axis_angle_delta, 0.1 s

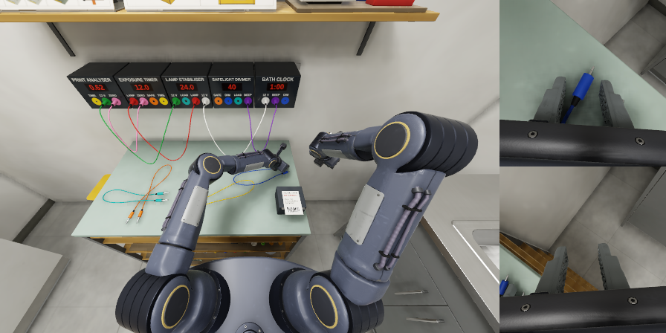R 560 -348 164, 37 -43 -82, -76 -65 0, 33. L 667 -197 18, 44 -52 -73, -77 -64 0, 37. Base. Head 0 50. Camera 51 -1 740, 64 0 -77, 0 -100 0

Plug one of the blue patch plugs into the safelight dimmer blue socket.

right position: 0.0 0.0 0.0
left position: 0.0 0.0 0.0; rotation: -0.48 -0.84 0.25 0.1; gripper: 0.0
base: 0.0 0.0 0.0
